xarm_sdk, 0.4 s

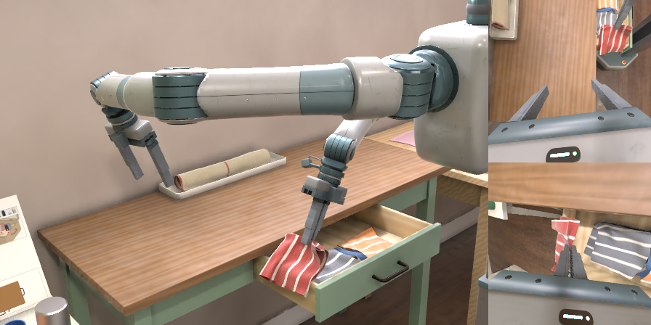R 384 191 887, 0 46 -89, -1 -89 -46, 5. L 626 503 1090, -1 -34 -94, -99 -15 7, 110. Base. Camera -589 1182 1622, 73 -59 -34, -64 -77 -4
right.set_servo_cartesian([383.8, 190.7, 886.6, -152.5, 0.1, -0.6])
right.set_gripper_position(36)
left.set_servo_cartesian([626.2, 502.5, 1089.8, 176.0, -19.6, -80.0])
left.set_gripper_position(733)
base.move(0.0, 0.0, 0.0)

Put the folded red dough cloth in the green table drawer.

right.set_servo_cartesian([383.0, 147.4, 847.4, -141.7, -0.2, -0.6])
right.set_gripper_position(22)
left.set_servo_cartesian([626.1, 502.7, 1089.8, 176.0, -19.6, -80.0])
base.move(-0.1, 0.0, 0.0)
